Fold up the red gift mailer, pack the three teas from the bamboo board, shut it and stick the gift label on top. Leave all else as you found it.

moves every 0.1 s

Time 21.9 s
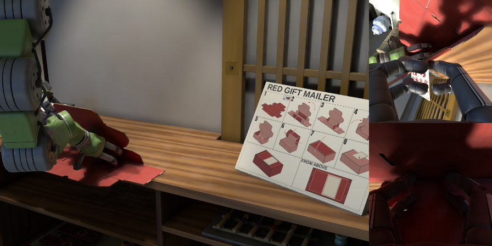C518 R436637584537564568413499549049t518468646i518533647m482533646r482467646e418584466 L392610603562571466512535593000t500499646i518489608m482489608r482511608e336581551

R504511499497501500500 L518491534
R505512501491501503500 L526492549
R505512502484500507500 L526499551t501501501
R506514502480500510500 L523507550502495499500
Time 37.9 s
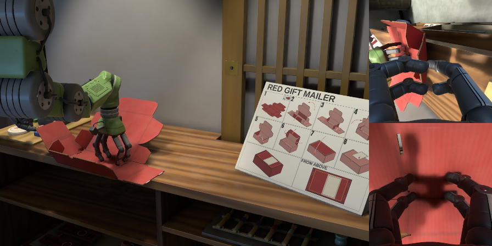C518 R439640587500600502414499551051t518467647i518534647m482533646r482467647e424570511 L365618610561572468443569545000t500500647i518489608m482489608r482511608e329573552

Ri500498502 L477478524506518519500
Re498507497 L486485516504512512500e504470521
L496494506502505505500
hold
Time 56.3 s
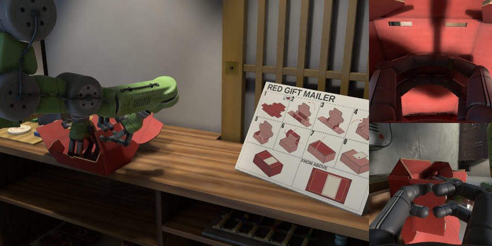C518 R435613567421559514447422532000t500501646i518511608m482511608r482489608e436562500 L415645594504600504553495585000t519507627i518496627m482494627r482506628e353587543

R502500500501501500500
R511501492503504499500 Li500526480m500528479r500473479
R524503483505508497500 Lt500483489
R537505475507511495500t500499500 Lr500472479
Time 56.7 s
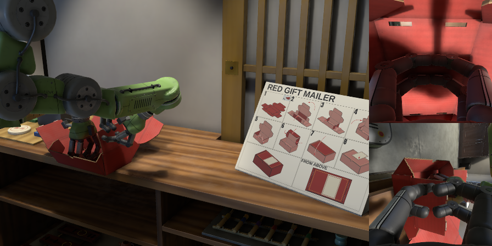C518 R440614564423560521447421532000t500502646i518511608m482511608r482489608e436563496 L415644594504600503553495585000t519506627i518496627m482495628r482505628e353587543

R542513471509513495500 Li500527479r500472478
R540523470509513495500t500498500
R538519473505508491500 Lt499482488m500529478r500472477
R539503478500499486500 Lt499485489i500525481m500526480r500474480
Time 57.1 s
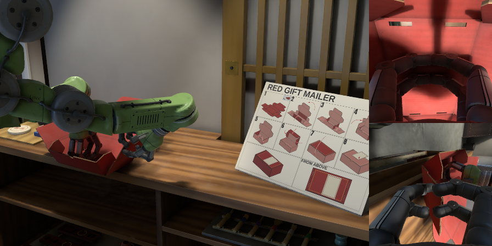C518 R458620552434563540445422532000t500500647i518511608m482511608r482489608e435568488 L415644594504600503553495585000t519506628i518496628m482495628r482505629e353587543

R540487482495491482500 Lt500489492i500520486m500521485r500479485
R540477485492487480500 Lt500493495i500514491m500516490r500484490
R530479490492488484500 Lt500497498i500508496m500510495r500490495
R514489496 Lt500501501i500502500m500504499r500497499
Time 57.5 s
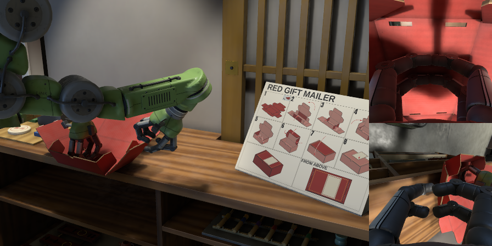C518 R474614544447581526424441527000t500500647i518511608m482511608r482489608e440562490 L415644594504600503553495585000t518506628i518496628m482495628r482505629e353587543

Lt500503502i500499502m500501501r500499501
Lt500497499i500506498m500508497r500493497
Lt500489494i500516490m500518489r500482488
Lt500482488i500525480m500527479r500473478
Li500526480
R500501502 Lm500528479r500473479
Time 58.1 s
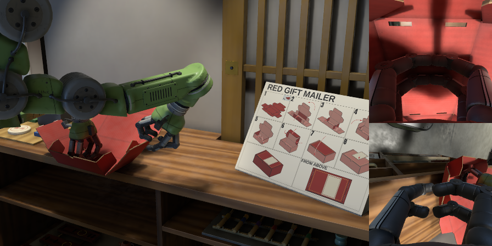C518 R474613544448582524423443527000t500500647i518511608m482511608r482489608e441561491 L415645594504600503553495585000t518506627i518496627m482494628r482505628e353587543

Lt500483489
R499500502 Lt500483488r500472478
Li500527479
hold
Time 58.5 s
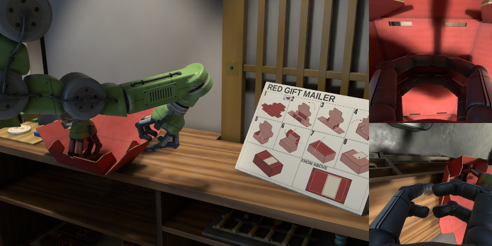C518 R474613544448582524423443527000t500500647i518511608m482511608r482489608e441561491 L415644594504600503553495585000t518506628i518496628m482495628r482505629e353587543

Rt500499501i500500501m500500501r500500501 Lt500482488m500529478r500471477
Rt503488505i500504513m500504513r500495513 Lt500483488i500526479m500528478r500472477
Rt509464508i500523533m500522533r500477533 Lt500484488r500473477
Rt514443503i500548536m500548536r500451536 Li500525478m500527477
Rt514443496i500556523m500556523r500444523 Lt500485487r500474477
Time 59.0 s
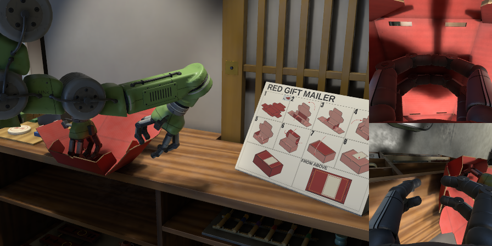C518 R474613544448582524423443527052t509465655i518533641m482533640r482467641e441561491 L415644594504600503553495585000t518506628i518496628m482495628r482505629e353587543

Rt509462492i500540506r500460506 Li500524479m500526478
Rt505482494i500519499m500520499r500481499 Lt500486488i500523479r500475477
Ri500506499m500506499r500494499 Lt500487488m500525478
Ri500502499 Li500522479m500524478r500476477
